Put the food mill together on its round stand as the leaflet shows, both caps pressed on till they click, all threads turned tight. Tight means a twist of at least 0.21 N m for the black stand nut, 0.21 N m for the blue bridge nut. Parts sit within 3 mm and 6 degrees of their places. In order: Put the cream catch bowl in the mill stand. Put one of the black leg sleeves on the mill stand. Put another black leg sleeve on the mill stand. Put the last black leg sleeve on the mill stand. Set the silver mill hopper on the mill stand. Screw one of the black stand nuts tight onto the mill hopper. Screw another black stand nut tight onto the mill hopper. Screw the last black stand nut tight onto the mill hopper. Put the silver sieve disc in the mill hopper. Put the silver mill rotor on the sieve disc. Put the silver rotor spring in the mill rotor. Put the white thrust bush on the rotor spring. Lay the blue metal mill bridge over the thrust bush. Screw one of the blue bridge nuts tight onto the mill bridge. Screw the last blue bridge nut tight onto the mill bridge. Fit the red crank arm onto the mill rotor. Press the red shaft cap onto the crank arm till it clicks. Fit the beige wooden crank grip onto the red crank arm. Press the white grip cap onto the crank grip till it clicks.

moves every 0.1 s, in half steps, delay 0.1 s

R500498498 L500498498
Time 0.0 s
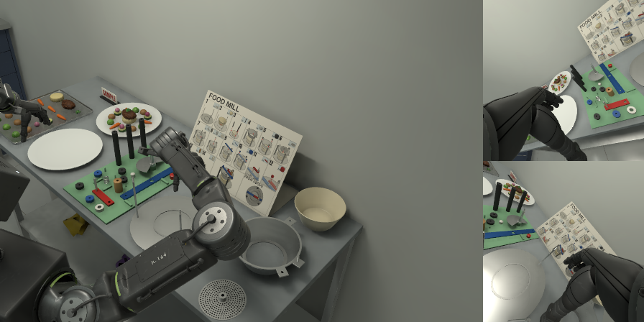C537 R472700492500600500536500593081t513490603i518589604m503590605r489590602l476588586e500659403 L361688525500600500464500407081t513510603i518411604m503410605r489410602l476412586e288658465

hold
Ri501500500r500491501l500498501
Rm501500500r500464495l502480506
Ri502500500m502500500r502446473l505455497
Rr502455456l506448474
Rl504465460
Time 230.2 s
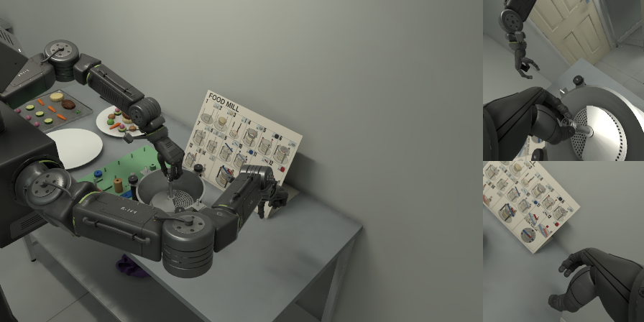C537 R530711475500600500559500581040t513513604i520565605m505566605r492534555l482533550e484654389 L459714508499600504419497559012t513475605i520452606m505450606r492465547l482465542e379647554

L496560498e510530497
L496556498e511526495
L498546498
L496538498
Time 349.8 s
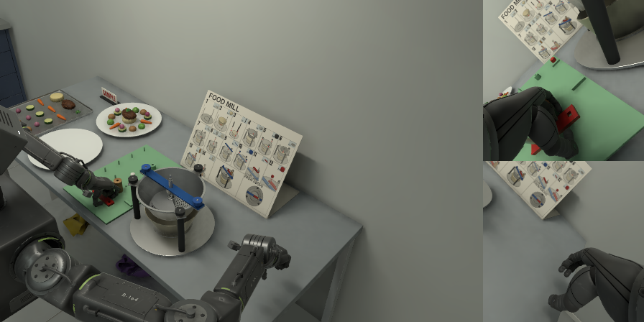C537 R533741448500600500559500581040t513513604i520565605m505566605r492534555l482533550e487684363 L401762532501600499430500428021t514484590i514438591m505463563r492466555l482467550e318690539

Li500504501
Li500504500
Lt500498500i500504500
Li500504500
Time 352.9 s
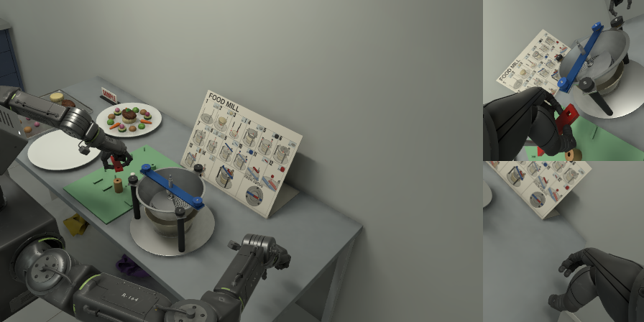C537 R533741448500600500559500581040t513513604i520565605m505566605r492534555l482533550e487684363 L420718526500600500405500469011t514477591i514445591m505462553r492464547l482465543e325669538

L608426462500546498500e606460498
L614436459500546498500e614468495
L618448458500544498500e622478490
L622462456500542498500e627492486
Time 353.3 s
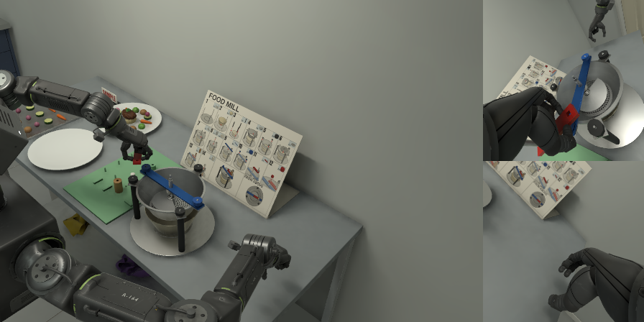C537 R533741448500600500559500581040t513513604i520565605m505566605r492534555l482533550e487684363 L438707520499600499400499495011t514477591i514445591m505462553r492464547l482465543e342663538

L616480459500536498500e623504482
L604498462500530498500e612514479
L581514471500524498500e589524484
L552528482500518498500e559524489
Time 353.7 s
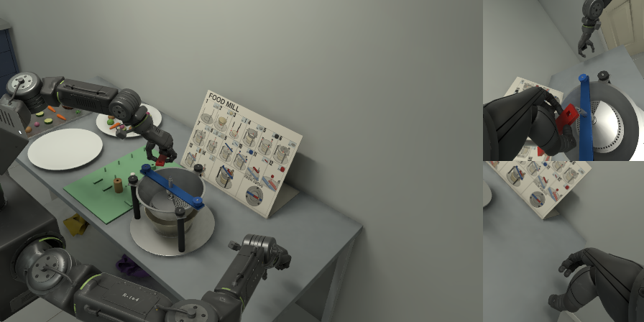C537 R533742448500600500559500581040t513513604i520565605m505566605r492534555l482533550e487684363 L455704514499600499401499512011t514477591i514445591m505462553r492464547l482465543e357663535

L527532491e534522496
L510530497
L502520498
L498512500
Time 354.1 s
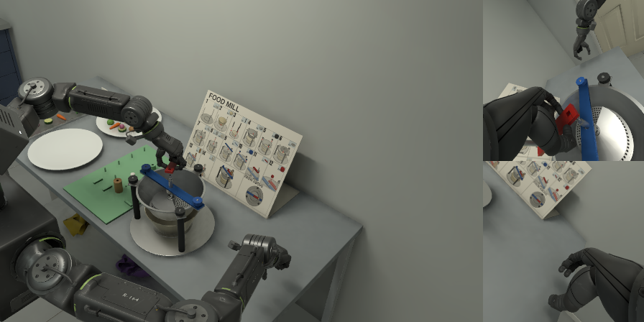C537 R533741448500600500559500581040t513513604i520565605m505566605r492534555l482533550e487684363 L460709512500600499402500518011t514477591i514445591m505462553r492464547l482465543e365666534

hold
L496504500
hold
hold
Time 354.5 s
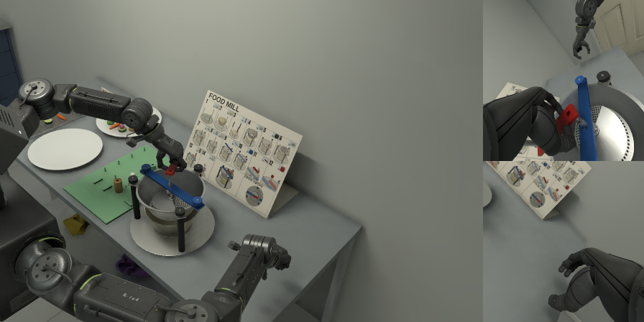C537 R533742448500600500559500581040t513513604i520565605m505566605r492534555l482533550e487684363 L460710512500600499402500518011t514477591i514445591m505462553r492464547l482465543e365667534

hold
L496498498502500500500
L496498498504502498500
L496498498508502497500
L496498500512504497500
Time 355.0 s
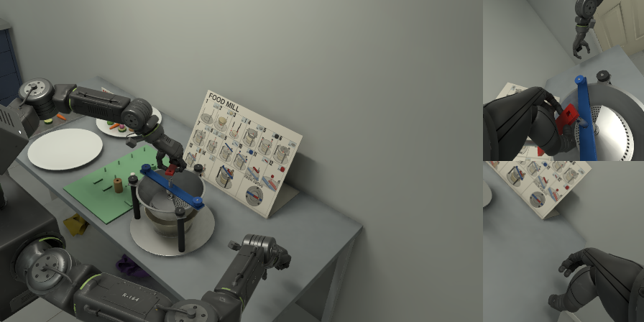C537 R533742448500600500559500581040t513513604i520565605m505566605r492534555l482533550e487684363 L460711512500600500402500518011t514477591i514445591m505462553r492464547l482465543e364667534

L496498500514504496500t500492497i502508496
L496498500516504496500
L496498500514504496500
L496498500512502497500
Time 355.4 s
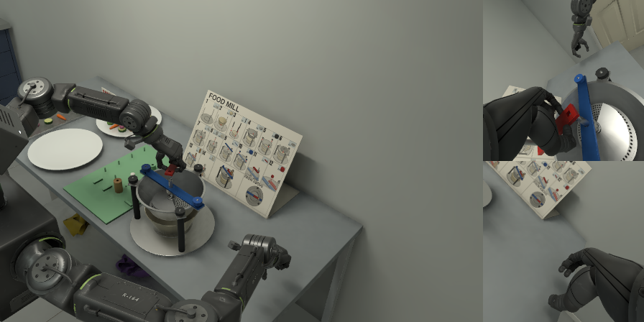C537 R533742448500600500559500581040t513513604i520565605m505566605r492534555l482533550e487684363 L460711513502600508402501520011t514477591i515445591m505462553r492464547l482465543e364665534

L496498500510502497500
L496498498508502497500
L496498498506502497500
hold
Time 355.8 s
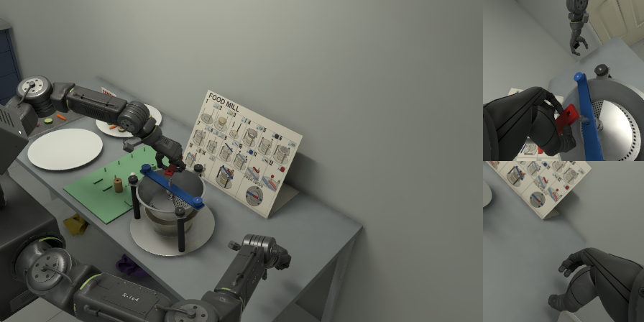C537 R533742448500600500559500581040t513513604i520565605m505566605r492534555l482533550e487684363 L460710513504599513402501522011t514477591i515445591m505462553r492464547l482465543e364664534

hold
L498498500
hold
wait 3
L496500500502496498500
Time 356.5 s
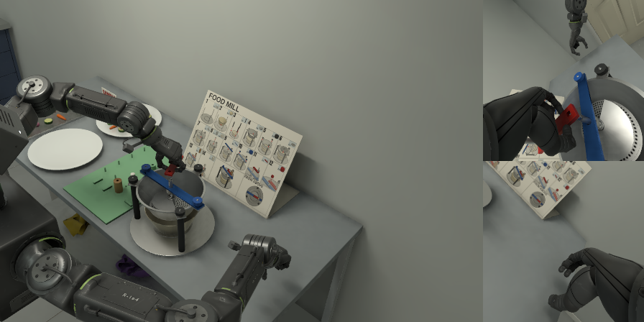C537 R533742448500600500559500581040t513513604i520565605m505566605r492534555l482533550e487684363 L460710513505599514402501522011t514477591i515445591m505462553r492464547l482465543e364664534

L496500500502494498500
L496500500504492498500
L498500500502492498500
L498504498502494498500
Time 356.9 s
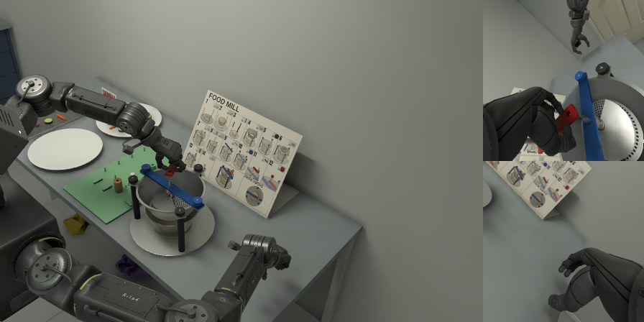C537 R533741448500600500559500581040t513513604i520565605m505566605r492534555l482533550e487684363 L460711513505599515402502518011t514477591i515445591m505462553r492464547l482465543e364664533

L498508498
L496512498
L496512500
L494512505499498492500
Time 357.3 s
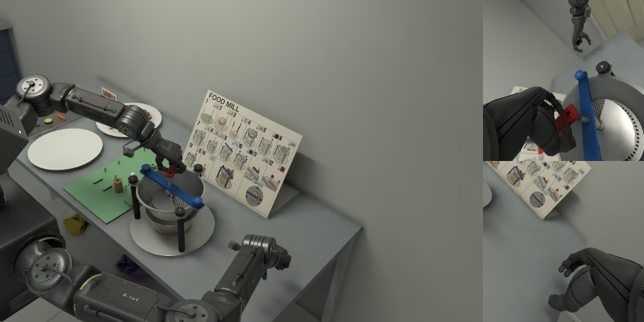C537 R533742448500600500559500581040t513513604i520565605m505566605r492534555l482533550e487684363 L460712513505599516402503517011t514477591i515445591m505462553r492464547l482465543e364664534

L492510505498500486500
L491510505498500482500
L490510503496500484500e479510510
L494508501
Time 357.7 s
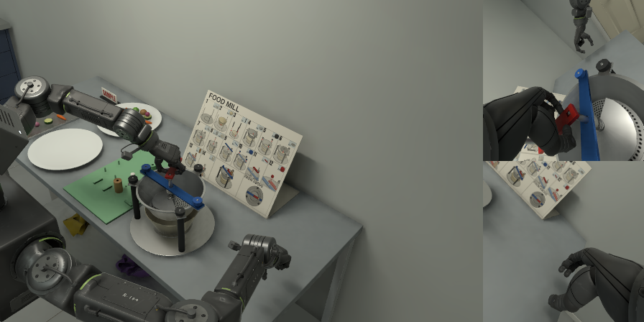C537 R533741448500600500559500581040t513513604i520565605m505566605r492534555l482533550e487684363 L460714514513598515402511517011t514477591i515445591m505462553r492464547l482465543e361666535

L498504498
L501502494500500498500
L503502492
L503502492500500502500
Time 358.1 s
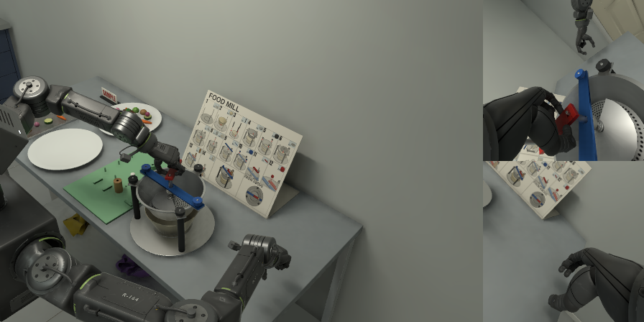C537 R533742448500600500559500581040t513513604i520565605m505566605r492534555l482533550e487683363 L460715513515598514402513516011t514477591i515445591m505462553r492464547l482465543e360666535

L501502492501500506500
L500502496503500512500
L498504500504500516500
L498504502504500514500t503492497
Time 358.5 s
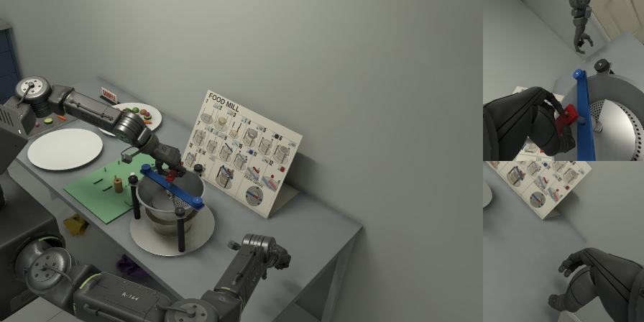C537 R533741448500600500559500581040t513513604i520565605m505566605r492534555l482533550e487683363 L461716513510598515402508517011t513477591i515445591m505462553r492464547l482465543e363665534

L496506502503500510500
L496504500501500506500
L496502500
hold
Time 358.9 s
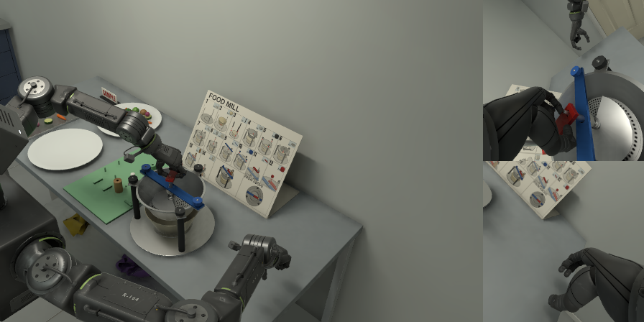C537 R533742448500600500559500581040t513513604i520565605m505566605r492534555l482533550e487684363 L460717513506599516401503517011t515477591i516445591m505462553r492464547l482465543e364665534

hold
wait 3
Lt501492497
Lt500496499i500504499
Lt500501500i500500501
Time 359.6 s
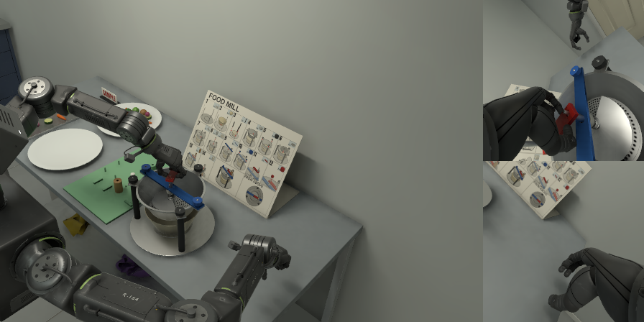C537 R533741448500600500559500581040t513513604i520565605m505566605r492534555l482533550e487683363 L460717513505599515401502517011t515477591i515445591m505462553r492464547l482465543e364665534

Li500499500
Lt500502500i500498500
Lt500503500i500498499
Lt500504500i500497500
Lt499505500i499495500m500501504r500501503l500501503
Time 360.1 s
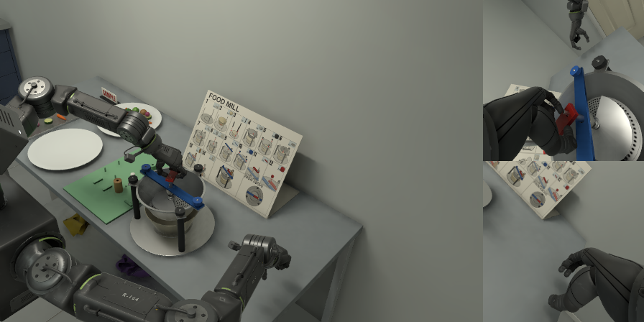C537 R533742448500600500559500581040t513513604i520565605m505566605r492534555l482533550e487683363 L461717513505599516401502517015t515480591i515443592m505462553r492464547l482465543e364665534

Lt499503500i499495500m500500505
Lm500500505r500502504l501502503
Lm500500505r500501504l501501503
L496492500i499500500m500501504r500500503l501501503
